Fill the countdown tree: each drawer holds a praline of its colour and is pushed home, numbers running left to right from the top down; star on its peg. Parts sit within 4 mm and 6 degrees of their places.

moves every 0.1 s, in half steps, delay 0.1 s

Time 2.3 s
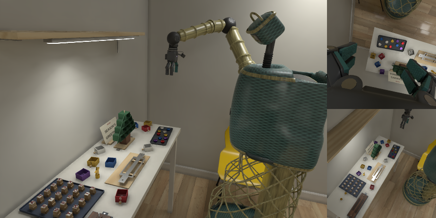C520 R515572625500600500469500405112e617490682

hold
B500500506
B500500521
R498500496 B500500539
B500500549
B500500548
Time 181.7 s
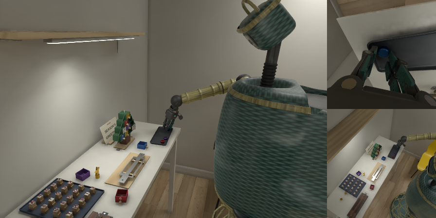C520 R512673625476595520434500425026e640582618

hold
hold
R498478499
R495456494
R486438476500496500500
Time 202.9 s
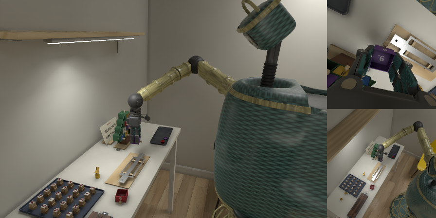C520 R465655545499600500484500401047e559554609

R518552559501522498500e531526519
R506570525e494534505
R499566504
R498550499502500501500
R501532498
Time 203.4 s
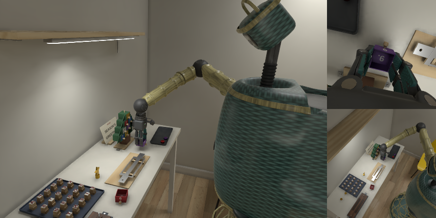C520 R468670556501600500471501404047e560561611

R501522498
R500516497
R498510499
R498504499
R498500499500500500511
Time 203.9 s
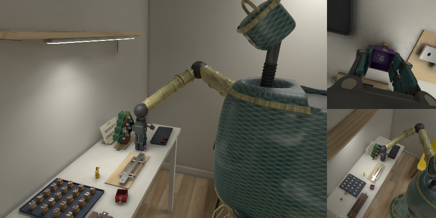C520 R468675555500600500471500404047e559562611

hold
R500500500
hold
hold
hold
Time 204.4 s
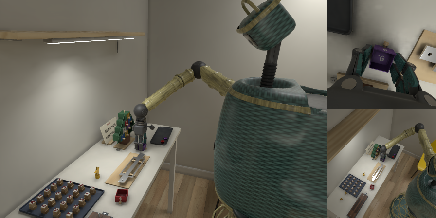C520 R468675555500600500471500404058e559562611

R503480500e514498505
R509460505499500502500
R525446520501500506500
R543442536503500510476
R558452550505500514500e608498530
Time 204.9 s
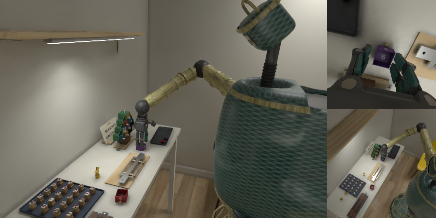C520 R474664560496600501471500404058e571558614

R569468558506498515500e627512532
R572482563505498516500e633526527
R574490565505500516500e638534521
R577496564506500515500e645546515
R578504563506500515500
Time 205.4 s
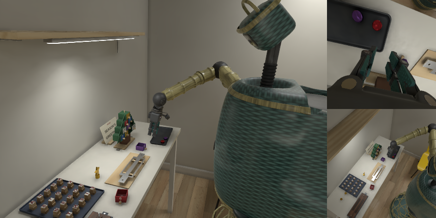C520 R491659575482598505472500404034e609567621

R567514557505500514500
R556524548503500512500
R538530532504498508500
R524530518
R510526507502500501500
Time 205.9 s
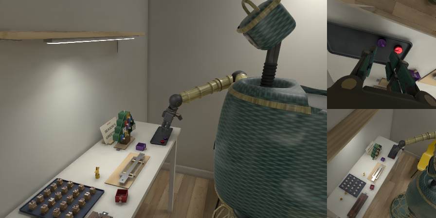C520 R507665588471595509473500404034e633578620

R503520502
R500512500
R500508500
hold
R500500497
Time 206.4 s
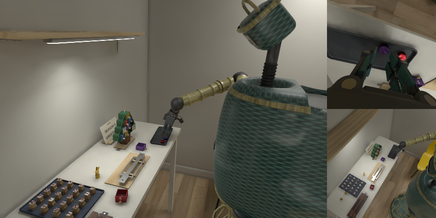C520 R507669589470595509472500404034e633579620

hold
R497498498
R497500498
R497508498500502500500
R496516499
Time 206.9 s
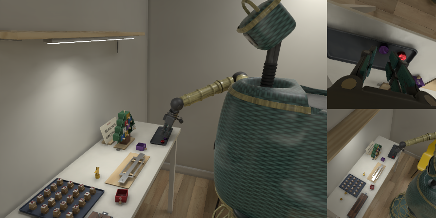C520 R507670588470595509472500404034e632578620

R496518499500502500500
R496514499
R496508499
R498506499
hold
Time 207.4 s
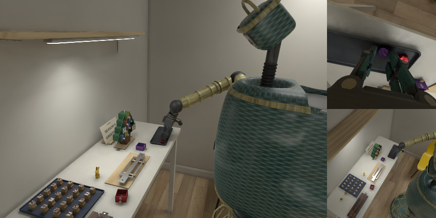C520 R506673588470595509471500404034e629578620

hold
R498498499500500500489
hold
hold
hold
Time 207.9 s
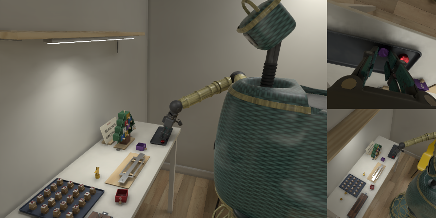C520 R506673588471595509471500404025e629578620

hold
hold
R500476497
R496452495
R479432481
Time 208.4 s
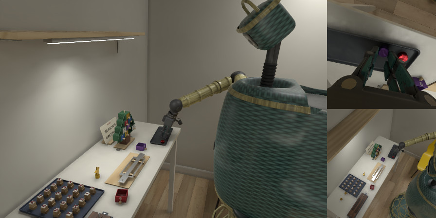C520 R505668588470595509471500404025e630577620

R460424464
R437436447e422454506
R424458434e395452505
R419476428
R418488427
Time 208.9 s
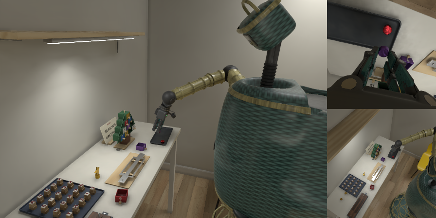C520 R489654574471595509471500404025e608565621

R418496427
R422502430
R437504444e408484482
R456506459
R472508474
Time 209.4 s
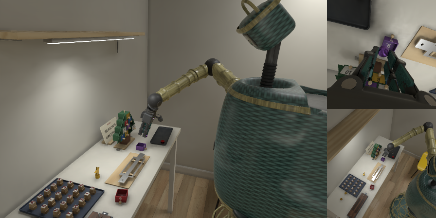C520 R470655557471595509471501404025e579557616

R482506484
R492508491
R497508498
hold
hold
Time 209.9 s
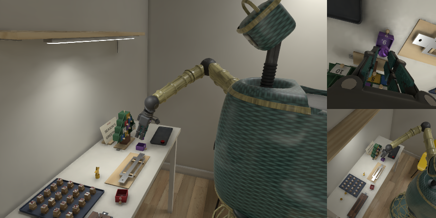C520 R468657556471595509471500404025e575557615

hold
R496516499
R490532503
R490538503
R494532501e487522500
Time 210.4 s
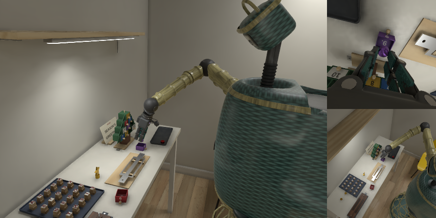C520 R466663556471595509471500404025e572559615

R498524499e493520502
R501518498e499508502
R501512498
R500506500
R500502500
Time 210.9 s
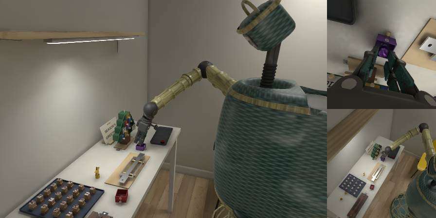C520 R466667556471595509471500404025e571562615

R501502498500502500503
hold
R498500499500500500530
hold
R500498500
